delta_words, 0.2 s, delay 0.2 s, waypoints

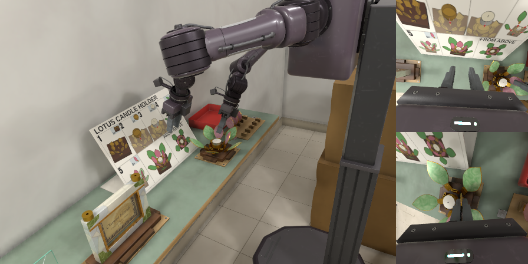R 40 623 1127, -41 89 -22, 25 34 91, 2. L -132 491 945, -29 94 19, 54 0 84, 30. Base. Camera 713, -4 48 87, 100 9 0

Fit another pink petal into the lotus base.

R down 10 near 3 close 2 L right 0 tipaway 0 B500499500
